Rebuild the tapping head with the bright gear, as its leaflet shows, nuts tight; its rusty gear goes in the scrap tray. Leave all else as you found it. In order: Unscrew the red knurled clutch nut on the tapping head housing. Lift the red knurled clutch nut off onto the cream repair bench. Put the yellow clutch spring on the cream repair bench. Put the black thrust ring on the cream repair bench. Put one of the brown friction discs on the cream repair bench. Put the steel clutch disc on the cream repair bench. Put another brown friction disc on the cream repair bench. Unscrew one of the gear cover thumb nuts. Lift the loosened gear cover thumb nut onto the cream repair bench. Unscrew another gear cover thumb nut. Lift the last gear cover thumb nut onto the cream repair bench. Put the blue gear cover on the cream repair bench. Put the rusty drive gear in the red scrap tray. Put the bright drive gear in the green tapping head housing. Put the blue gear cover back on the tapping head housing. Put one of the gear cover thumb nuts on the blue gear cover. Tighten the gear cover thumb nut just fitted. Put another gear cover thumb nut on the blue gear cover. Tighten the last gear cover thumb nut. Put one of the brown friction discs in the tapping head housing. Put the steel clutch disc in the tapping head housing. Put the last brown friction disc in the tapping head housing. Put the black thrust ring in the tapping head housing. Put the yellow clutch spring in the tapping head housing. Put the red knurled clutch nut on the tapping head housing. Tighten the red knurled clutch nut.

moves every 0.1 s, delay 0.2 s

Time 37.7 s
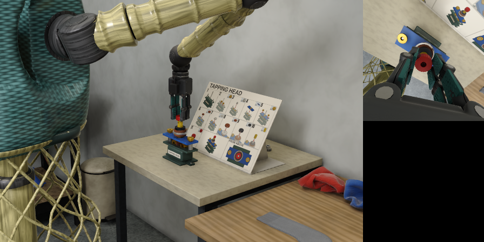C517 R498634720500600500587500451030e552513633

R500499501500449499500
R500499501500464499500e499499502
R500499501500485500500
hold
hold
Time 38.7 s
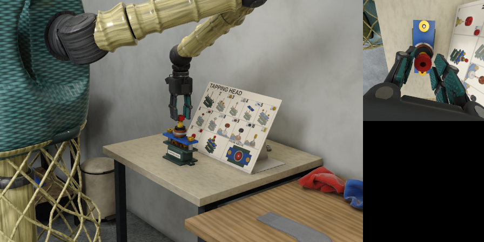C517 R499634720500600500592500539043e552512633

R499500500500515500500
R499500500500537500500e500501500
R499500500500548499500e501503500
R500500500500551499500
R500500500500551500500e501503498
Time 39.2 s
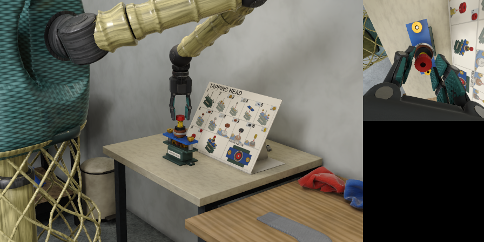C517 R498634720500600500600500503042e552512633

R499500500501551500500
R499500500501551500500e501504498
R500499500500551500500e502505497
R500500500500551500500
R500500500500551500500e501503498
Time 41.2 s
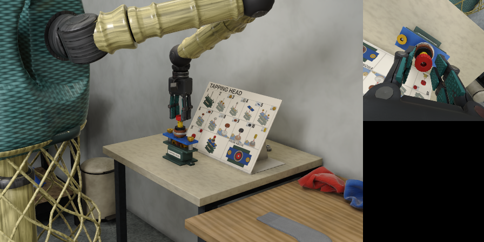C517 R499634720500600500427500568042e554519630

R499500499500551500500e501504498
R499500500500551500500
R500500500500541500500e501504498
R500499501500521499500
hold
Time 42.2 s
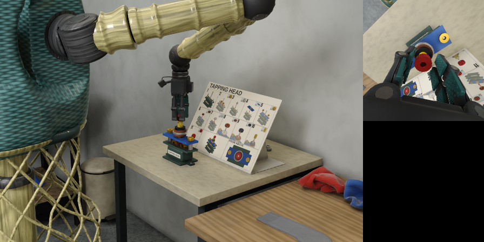C517 R498634720500600500525500597036e555521629

R500500501500490500490
R500500501500470500490e500499500
R500500501500454500500
R500500500500449500500e499497501
R500500501500448500500
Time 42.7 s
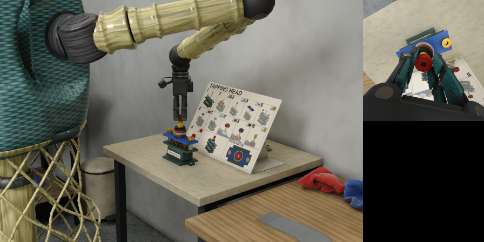C517 R498634720500600500494500600030e554520629

R500500501500449500500e499498502
R500500501500449500500
R500500501500448500500e499498501
R500500501500448500500
R500500501500449500500e499498502
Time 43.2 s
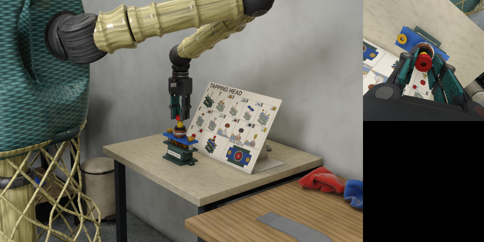C517 R498634720500600500414500551030e554518630

R500500501499449500500e500498503
R500500501500448500500
R500500501500448500500e499496502
R500500501500449500500e499498502
R500500501500449500500e499498502
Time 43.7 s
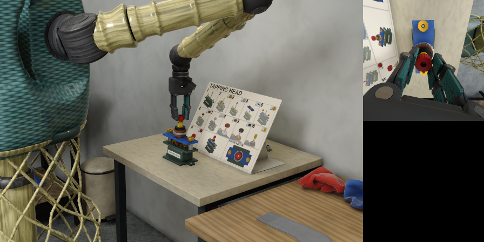C517 R498634720500600500410500456030e553516631

R500500501500448499500e499497502
R500500501500448500500e499498502
R500500501500449500500e499497502
R500500501500449499500e499497503
R500500501500448499500
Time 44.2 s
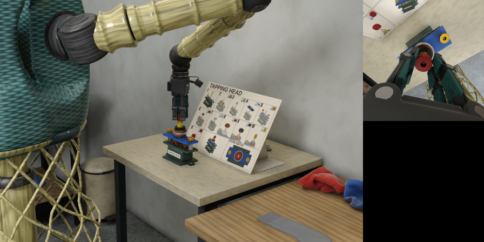C517 R498634720500600500486500401030e553515631

R500500501500448500500e499497502
R500500501500449500500e500499500
R500500501500449500500e499498502
R500500501500449499500e499497502
R500500501500449499500
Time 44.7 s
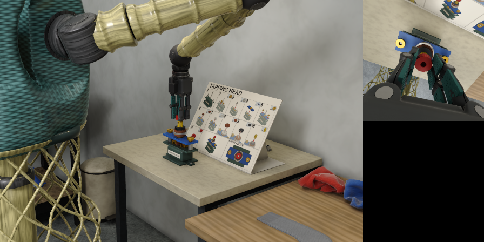C517 R498634720500600500575500433030e553514632

R500500501500448500500e499497502
R500500501500448500500e500499500
R500500501500454499500
R500500501500473499500e500500501
R500500501500491500500
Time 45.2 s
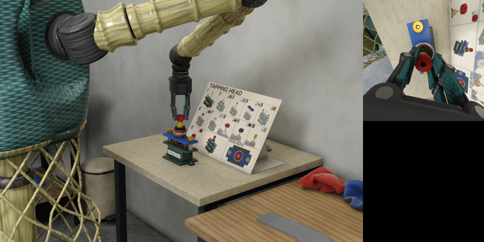C517 R498634720500600500597500524030e552512633

hold
hold
R500500501500501499512
hold
hold
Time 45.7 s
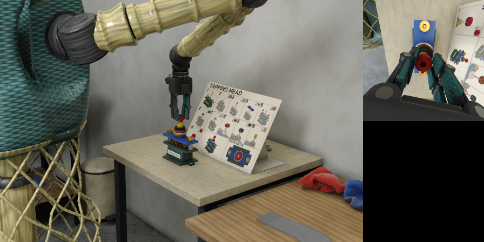C517 R498634720500600500592500539030e552512633

R499500500500500500500
R499499500500505500500
R499499500500524500500
R500500500500542500500e501501498
R500500500500550500500e502504497
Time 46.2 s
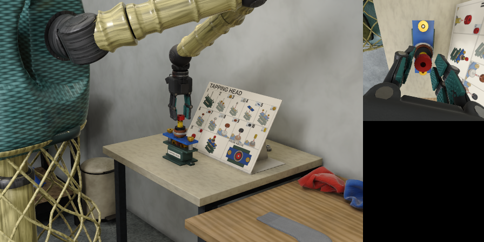C517 R498634720500600500595500531043e552512633

R500500500500551500500
R499500500500551500500e501503499
R499500500500551500500
R499500500500551500500e501504498
R500500500500551499500
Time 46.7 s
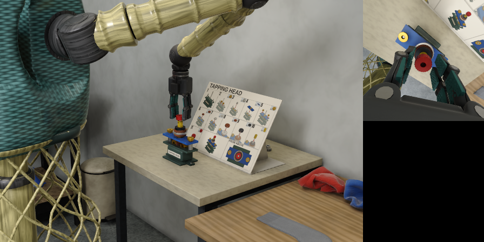C517 R498634720500600500581500441043e552513633

R500500500500551500500e501504498
R499499501501551500500e502505496
R499500500500552500500
R500500500500552500500e501502498
R500500501500551500500e501505498
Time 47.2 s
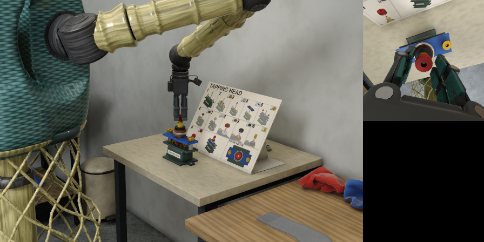C517 R498634720500600500496500400043e553515632

R499500500500551500500e501504498
R499499500500551500500e501503498
R500500500500551500500
R500500500500551500500e501503498
R499500500500551500500e501505498
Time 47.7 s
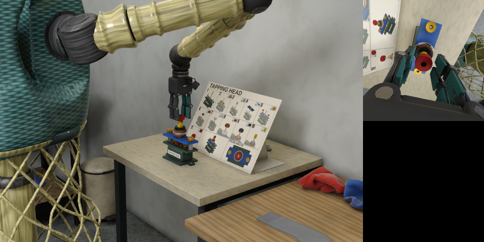C517 R498634720500600500415500448043e553516631

R499500500500551500500e501504499
R500500500500551500500e501503498
R500500500500551500500e500503500
R499499501500551500500e501503499
R499499501500551500500e501504498
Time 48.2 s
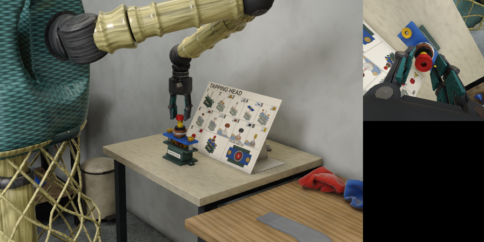C517 R499634720500600500406500533043e554518630

R500500500500551500500
R500500499500551500500e501504497
R499500500500551500500
R499500500500550500500e501504499
R500500501500534500500
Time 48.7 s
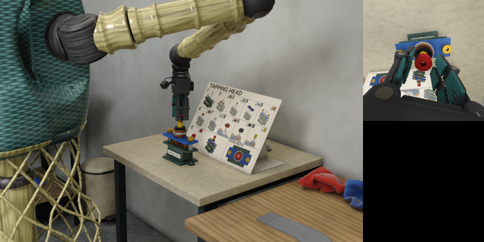C517 R498634720500600500485500599043e554519629

R500500500500513500500
hold
R499499500500500500460
R499500500500499500460
R500500501500499500463
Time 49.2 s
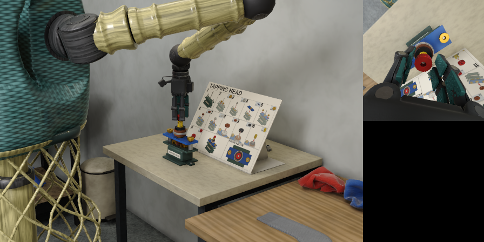C517 R499634720500600500525500597042e554520629

hold
R500500501500499500500
R500500501500483500500e500500500
R500500500500462500500
R500500501500451500500e500497500
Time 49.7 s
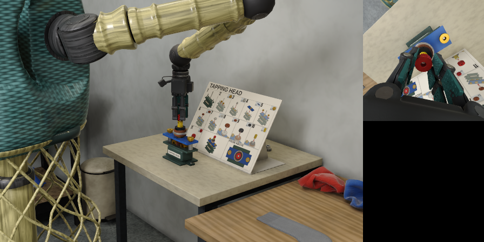C517 R498634720500600500520500598030e554520629

R500500501500448500500
R500500501500448500500e500497501
R500500501500448500500
R500500501500449500500e500498500
R500500501500449500500
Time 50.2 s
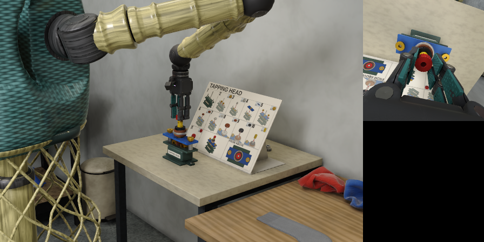C517 R498634720500600500434500575030e554519630

R500500501500448500500e499497502
R500500501500448500500
R500500501500449500500e500498500
R500500501500448500500
R500500501500448500500e499498502
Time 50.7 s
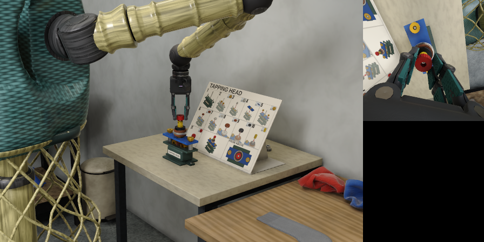C517 R498634720500600500401500487030e553517630

R500500501500449500500
R500500501500449500500e499498502
R500500501500449500500e500500501
R500500501500449500500
R500500501500449500500e499497502
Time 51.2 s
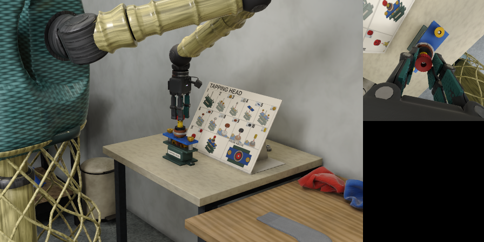C517 R498634720500600500456500410030e553515631

R500500501500448500500e499499501
R500500501500449500500e499498502
R500500501500449499500e499497503
R500500501500449499500e499497502
R500500501500449500500e499497502
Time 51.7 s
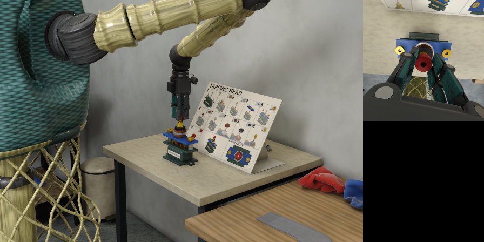C517 R498634720500600500550500414030e553514632

R500500501500448500500e499497502
R500500501500448499500e499498502
R500500501500449499500
R500500501500449500500e499497502
R500500501500460499500
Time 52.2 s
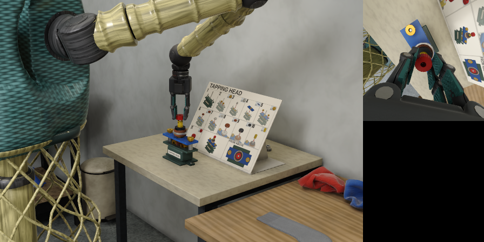C517 R498633720500600500599500485030e552512632

R500500501500481499500
hold
hold
R500500501500501500513
hold
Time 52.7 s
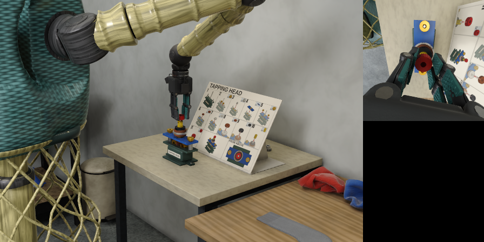C517 R498633720500600500592500540030e552511633

hold
hold
R499500499500504499500
R499500499500522500500e501503498
R500499500500541500500e502504496
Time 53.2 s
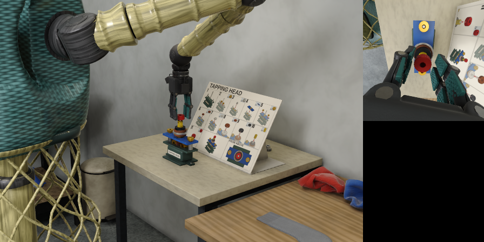C517 R499634720500600500592500539043e552511633

R500500500500549500500e501505499
R499500501500551500500
R499500501500551500500e501503499
R499499500500551500500
R500500499500551500500e501503498
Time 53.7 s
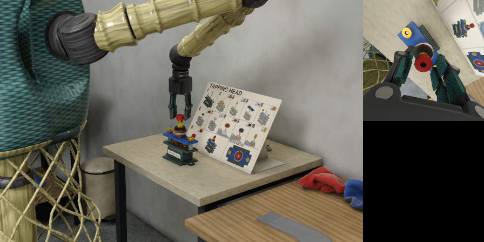C517 R499634720500600500595500469043e552512633

R500500500500551499500e502504498
R500500500500551499500
R499500501500551500500e501503499
R499500501500551500500
R500500500500551500500e501503498
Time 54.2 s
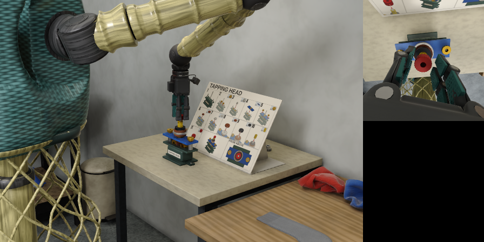C517 R499633720500600500518500402043e552514632

R500499500501551500500e501504496
R499500500501552500500e501504497
R499500500500551500500e501503499
R500500500500551500500e501503498
R500500500500551500500e501503498
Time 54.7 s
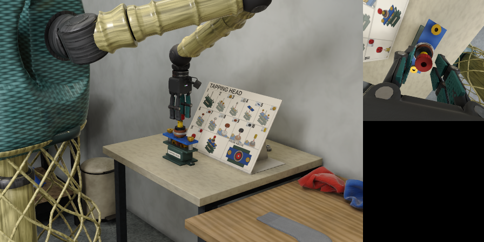C517 R498634720500600500428500431043e553515631

R499500500500551500500e501503499
R499500500500551500500
R500500500500551500500e500503500
R500499501500551500500e501505498
R499500500500551500500
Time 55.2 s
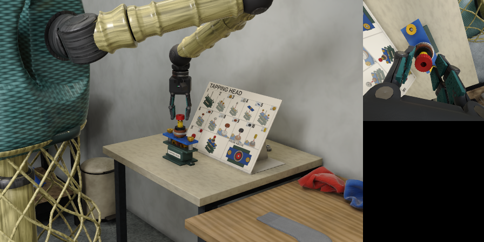C517 R498634720500600500401500512043e553517630

R499500500500551500500e501504499
R499499501500551500500
R500499501500552500500e502504496
R500500500500551500500
R500501499500550500500e501504498
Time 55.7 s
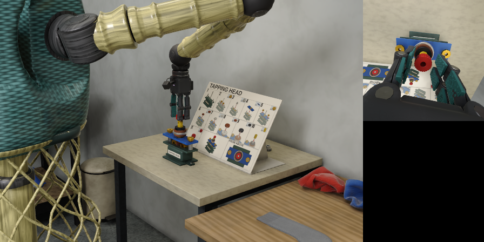C517 R498633720500600500464500593043e554518630

R499500500500536500500
R499500500500515500500
hold
R500499500501500500460
R500499500500500500460
